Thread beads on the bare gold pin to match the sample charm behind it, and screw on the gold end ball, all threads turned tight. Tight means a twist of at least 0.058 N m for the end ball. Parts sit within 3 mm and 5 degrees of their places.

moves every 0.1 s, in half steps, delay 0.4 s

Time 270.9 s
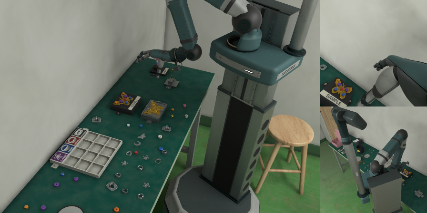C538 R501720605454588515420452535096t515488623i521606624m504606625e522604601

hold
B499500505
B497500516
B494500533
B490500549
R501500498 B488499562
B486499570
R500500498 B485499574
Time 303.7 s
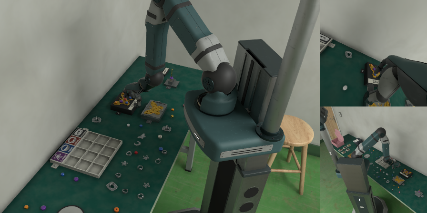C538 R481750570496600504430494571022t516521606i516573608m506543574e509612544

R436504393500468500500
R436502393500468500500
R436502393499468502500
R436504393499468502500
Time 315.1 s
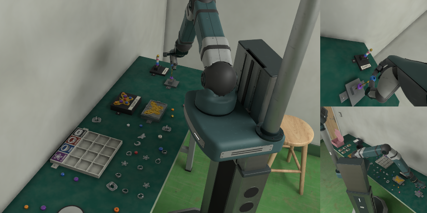C538 R534750659499600505487495599006t518530606i519558608m506543570e548630574

R500508500
R500506500
hold
hold
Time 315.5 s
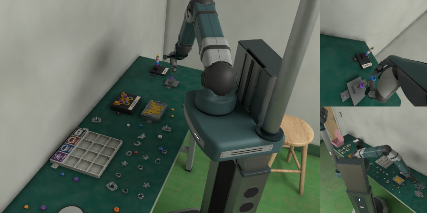C538 R534753659499600505487495599006t518530606i519558608m506543570e548632575

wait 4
R500512500
R500528500
R500542500
R500548500
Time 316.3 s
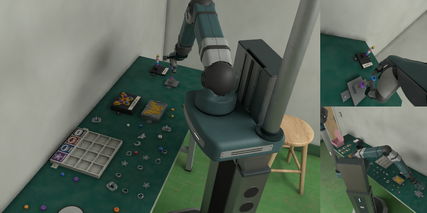C538 R534754659499600505487495599006t518530606i519558608m506543570e548633575

R500540500
R500528500
R500514500
hold
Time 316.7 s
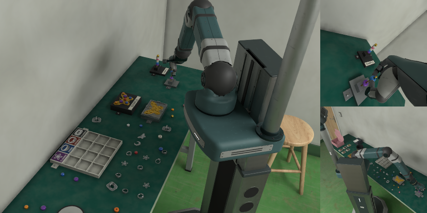C538 R534761659499600505487495599006t518530606i519558608m506543570e548639577

hold
hold
Ri500499500
Ri500499500
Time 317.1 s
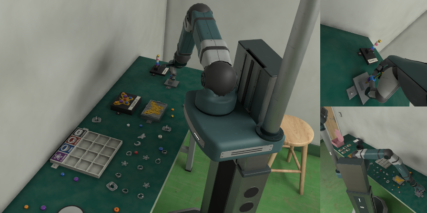C538 R534765659499600505487495599006t518530606i519558608m506543570e548642578

Rt500498500i500502500
Rt500495501i500504499
Rt499490501i499514500m500500501
Ri498512500m500500503
Rt499498500
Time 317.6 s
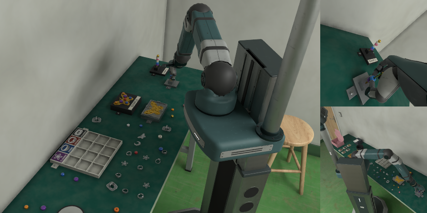C538 R534765659499600505487495599006t518530606i519558608m506543570e548642578

Ri499502500m500500503
R500492500
R500478500
R500456500
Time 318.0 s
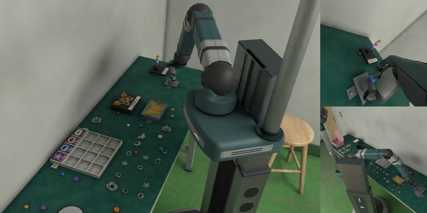C538 R534765659499600505487495599021t517520607i518571608m506543572e548642578

R500432500
R505426481
R512440448500500500500
R519468417500502500500
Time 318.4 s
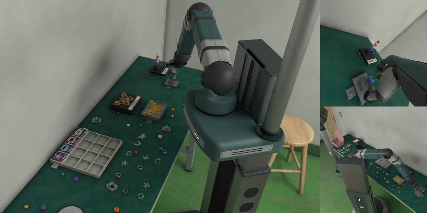C538 R534762659499600505487495599020t517522607i517572608m506543574e548638577

R522492401
R524510395
R524514393498502499500
R524514393
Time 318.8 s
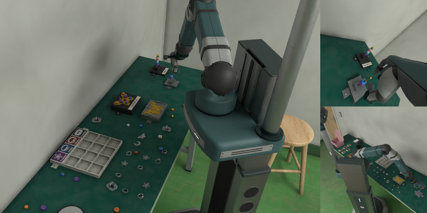C538 R535749653499600506488494599020t517522607i517571608m506543574e549624572

R524512393499504502500
R525512394
R525514394498504499500
R524518395
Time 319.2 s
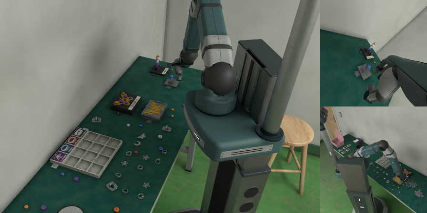C538 R540750631499600506489494599020t517522607i517571608m506543574e551617568

R524524395500504500500
R522536404
R518552419497504500500
R513562441
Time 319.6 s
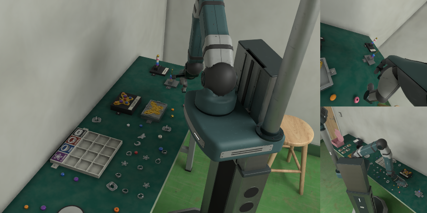C538 R545753609499600506491494599020t517522607i517571608m506543574e553615567

R508564465500502500500
R506552484
R502536494
R501520498
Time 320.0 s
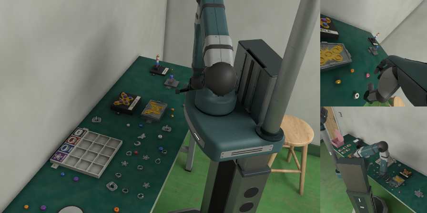C538 R549761591500600505494495600020t517522607i517571608m506543574e554625573

R500510500
hold
hold
hold
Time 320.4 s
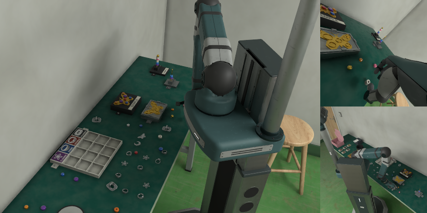C538 R550771587500600506495494600020t517522607i517571608m506543574e554634576

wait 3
R500510500t500505500i500495500
R500518500
R500522500t501505500i501495500
R502520501i501495500
R501516498i501495500
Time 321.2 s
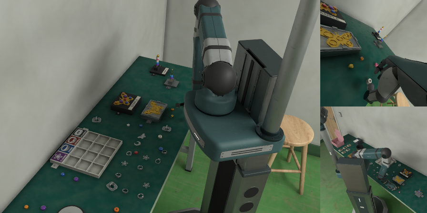C538 R550772587500600506495494600019t517523607i517571608m506543574e554635577

R500510500t500501500i500495500
Rt500502500i500495500
Rt500503500i500495500
Rt500504500i501495500
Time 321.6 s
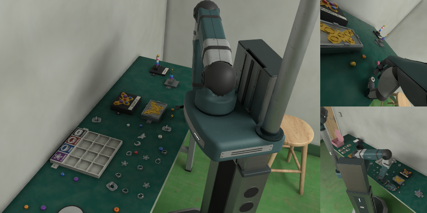C538 R550776587500600506495494600010t517528607i518565608m506543574e554640578

Rt500504500i501495500
Rt500504500i501495500
Rt500500499i500499499m500500499
Rm500500498
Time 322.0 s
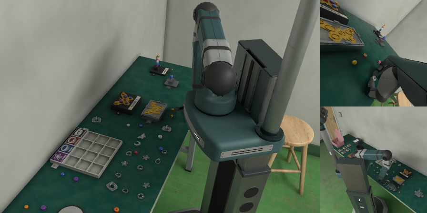C538 R550777587500600506495494600005t517531607i518559608m506543574e554640578

hold
Rt501502499i500498499m500500498
hold
R500498500
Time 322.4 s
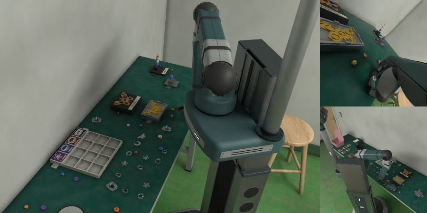C538 R550777587500600506495494600003t517532607i519557609m506543574e554640578

R500486500
R502468501
R499442507
R497422516
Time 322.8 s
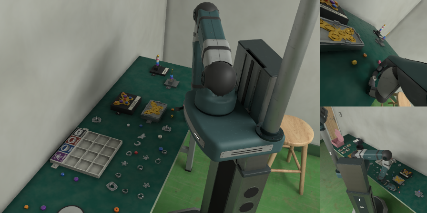C538 R550777587500600506495494600002t518533606i518557608m507543572e554640578

R491414536500498500500
R486418558
R481436583498496499500
R477458597498496499500t499500500m500500499
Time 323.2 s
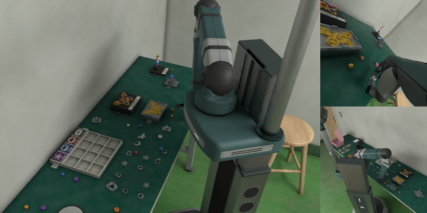C538 R550768589500600506495494600002t518533606i518557608m507543571e554629574

R475476606500496500500
R475484609500496500500
R475490609
R474490608500498500500
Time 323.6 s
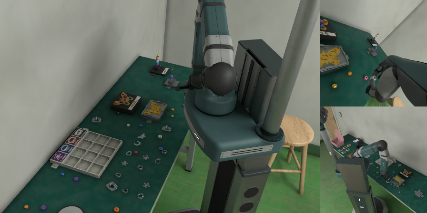C538 R547754602500600505492495600002t518533606i518557608m507543571e553614566

R474488608502498501500
R474488608
R476490605503498500500
R478490596501496498500
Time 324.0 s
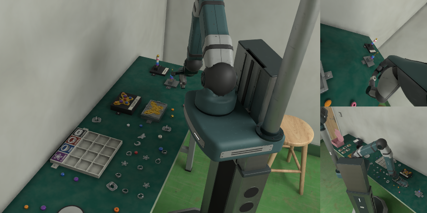C538 R542751624500600505490495599002t517532606i518557608m507543571e551616567

R482492581
R485492565
R489494545502500501500
R491496529
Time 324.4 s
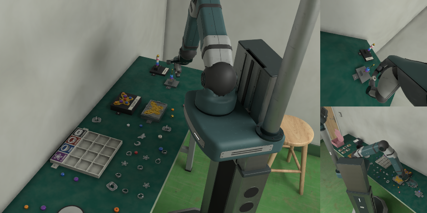C538 R537749646499600505488495599002t517532606i518557608m507543571e549622571

R496498515
hold
hold
R501500498
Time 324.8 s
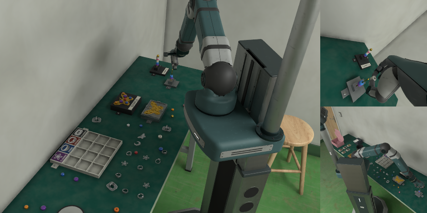C538 R534747658499600505487495599002t517532606i518557608m507543571e549627573

hold
hold
hold
R501508498
R501518498
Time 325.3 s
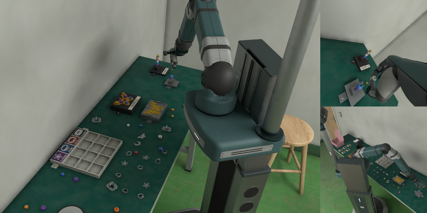C538 R533747659499600505487495599002t517532606i518557608m507543571e548628573

R501524498
R502522501
R502516501
R500512500
R500508500
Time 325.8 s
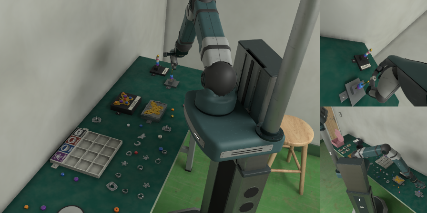C538 R534750659499600505487495599002t517532606i518557608m507543571e548630574

R500508500
hold
hold
hold
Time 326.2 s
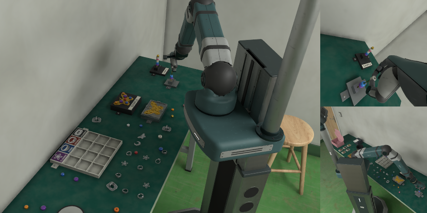C538 R534753659499600505487495599002t517532606i518557608m507543571e548632575

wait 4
R498510499
R498520499
R498532499
R499536502
R499532502
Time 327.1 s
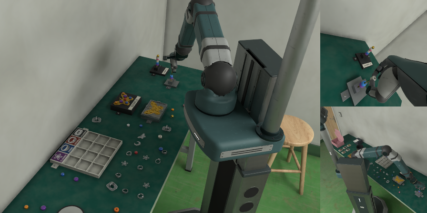C538 R534754659499600505487495599002t517532606i518557608m507543571e548633575

R499520502
R500508500
hold
hold
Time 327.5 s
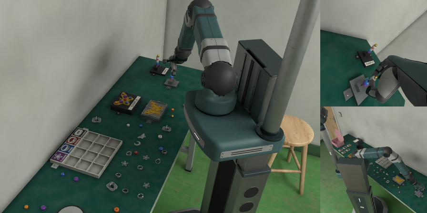C538 R533760659499600505487495599002t517532606i518557608m507543571e548638577

R500500500i500499499
Ri500499500
Rt500497501i500502500
Rt500495501i500504500
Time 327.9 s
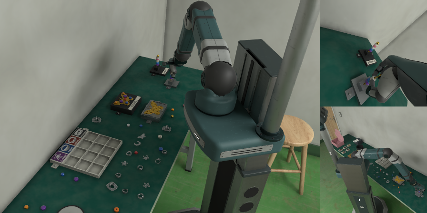C538 R533762659499600505487495599002t517532606i518557608m507543571e548639577

Rt499489499i499514499m500500501
Rt499490500i498515499m500500502
Rt499494500i498511499m500500503
Rt500499500i499504500
hold
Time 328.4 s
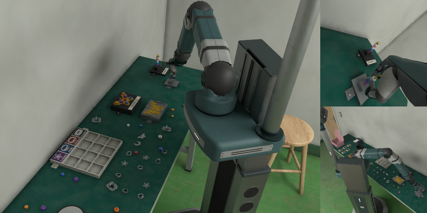C538 R533762659499600505487495599011t517527607i518562608m507543571e548639577

hold
R500492500
R500480500m500500501
R500456497
R502432494
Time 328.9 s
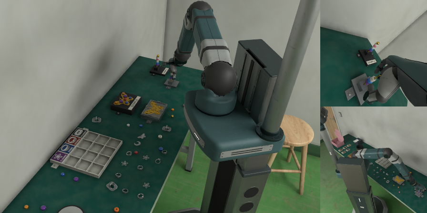C538 R533762659499600505487495599022t517521607i517573608m507543574e548639577

R509434471
R519462436500502500500
R527492408
R531508396498504499500
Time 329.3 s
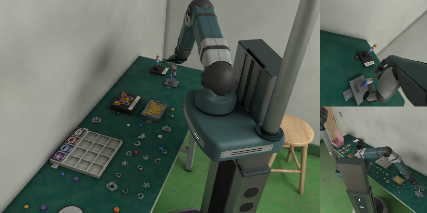C538 R533754659499600505487494599021t517521606i517573608m507543574e548632575

R531516396497504500500
R532518395499504502500
R533522397500504500500
R531528399500504500500
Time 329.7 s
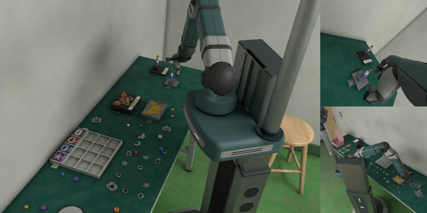C538 R538750642499600506489494599021t517521606i517573608m507543574e550621570

R529542408498504499500
R525556422497504500500
R517564444497504500500
R511564465
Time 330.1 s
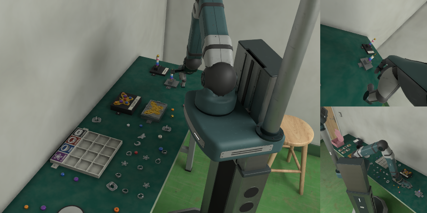C538 R545754621499600506492494599021t517521606i517573608m507543574e553618569

R506552484
R502536494
R501520498
R502508501
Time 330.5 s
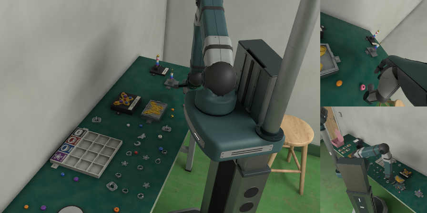C538 R549766609500600505495495600021t517521606i517573608m507543574e554627574

hold
R500500500
hold
hold
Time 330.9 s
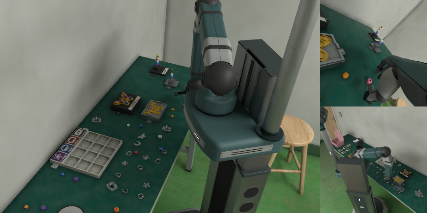C538 R549771608500600505495495600021t517521606i517573608m507543574e554632576

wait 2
R502510501t500505500i500495500
R500520503502500501500
R500524503i500495500
R500522503i501495500
R502516501500500500500t500501500i500495500
R503510500t501502500i501495500
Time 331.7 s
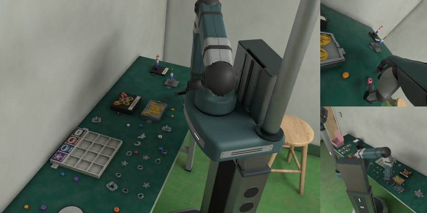C538 R549773608500600505495495600016t517525607i517569608m507543574e555634576

Rt501503500i501495500
R500502500t501504500i501495500
Rt500504500i500495500
Rt500504500i500495500
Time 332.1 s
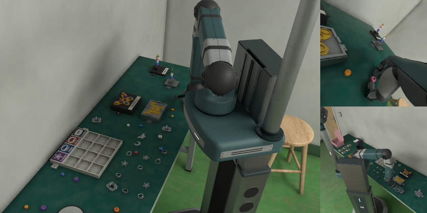C538 R549777609500600505495495600011t517527607i518564608m507543574e555638578

Rt500501500i500499500
Rt500499500i500499499m500500498
Rt500499499
Rm500500497
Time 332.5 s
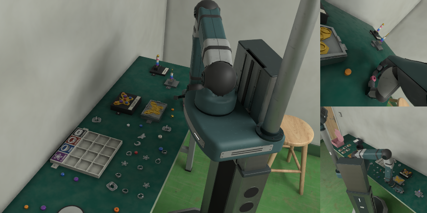C538 R549777609500600505495495600005t517531606i518558608m507543574e555638578

Rt500501500i500498500
hold
R500498500
R500486500
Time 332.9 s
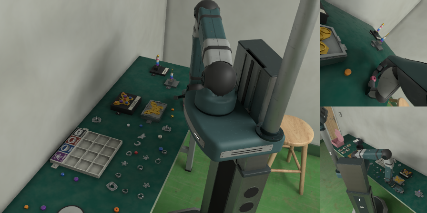C538 R549777609500600505495495600006t517530606i518558608m507543572e555638578

R500468500
R498440506
R494418516
R488408540500498500500
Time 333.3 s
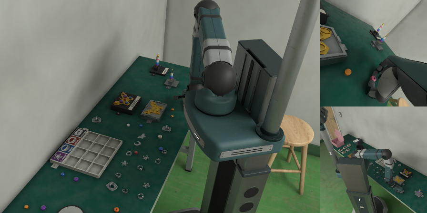C538 R549776609500600505495495600005t517531607i518558609m507543571e555637577

R480414562500496500500
R473436586500494500500
R469458601500494500500
R466474607
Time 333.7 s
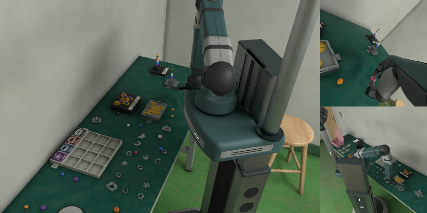C538 R548761612499600506494494600005t517531607i518558609m507543571e554623572

R466480607500496500500
R466484604500496500500
R469486601500496500500
R473488586500496500500
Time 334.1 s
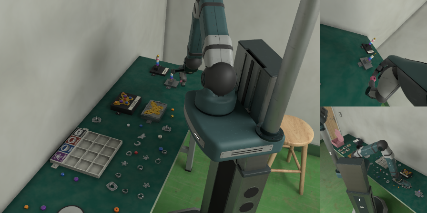C538 R542751632499600505491495599005t517531607i518558609m507543571e552618569

R478490567
R485492547
R490496528
R496498515
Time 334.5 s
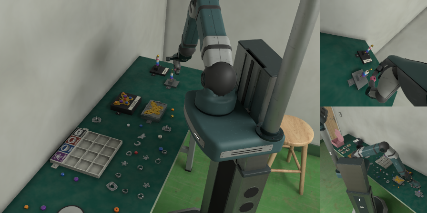C538 R536748652499600504488496599005t517531607i518558609m507543571e549624572

R499500504503500500500
R500500500
hold
hold
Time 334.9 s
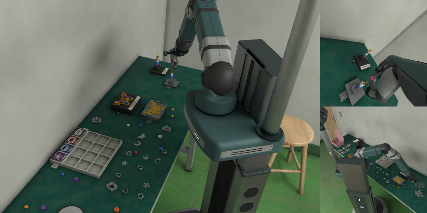C538 R534747659499600505487495599005t517531607i518558609m507543571e549628573

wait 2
R501508498
R501518498
R500522497
R500520497
R500516500
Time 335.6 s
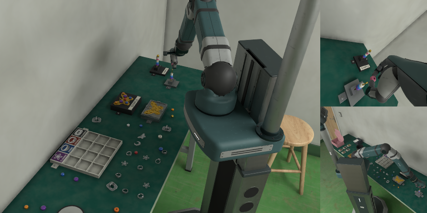C538 R534747659499600506487494599005t517531607i518558609m507543571e549628574

R500512500
R500508500
R500508500
hold
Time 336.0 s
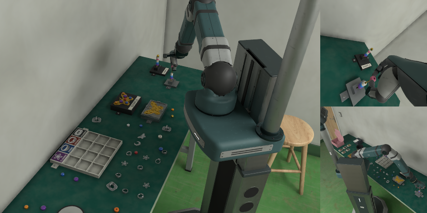C538 R534752659499600505487494599005t517531607i518558609m507543571e548631575

hold
hold
hold
hold
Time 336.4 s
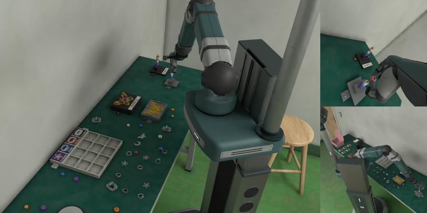C538 R534753659499600506487494599005t517531607i518558609m507543571e548632575

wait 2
R500512500
R499524502
R499528502
R499520502500500500500
R498512499
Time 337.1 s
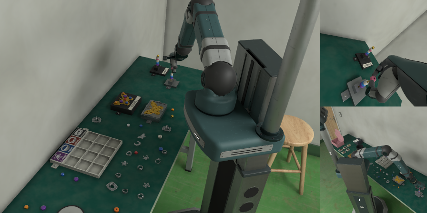C538 R534754659499600506487494599005t517531607i518558609m507543571e548633575

hold
R500500500
hold
hold
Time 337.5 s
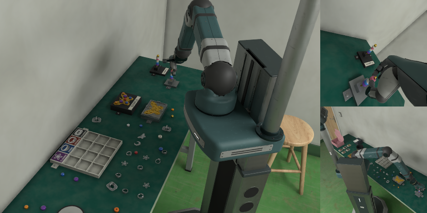C538 R533759659499600505487495599005t517531607i518558609m507543571e548637577

Ri500499499
Ri500499500
Rt500498500i500502500
Rt500495501i500505500
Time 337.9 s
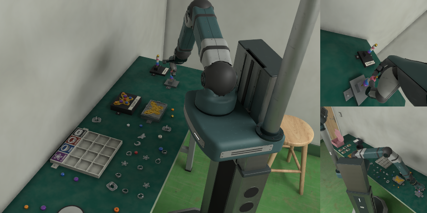C538 R533759659499600505487495599005t517531607i518558609m507543571e548637577

Rt499489500i499514499m500500501
Rt499489500i498515499m500500502
Rt499495499i498510499
Rm500500502
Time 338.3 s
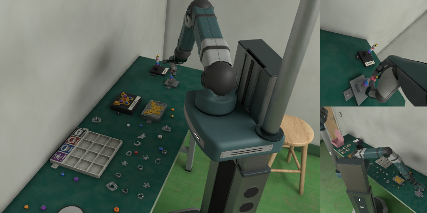C538 R533759659499600505487495599006t517530607i518559609m507543571e548637577

R500492500t500501500
R500478500i500499500
R497458495
R493438484500498500500
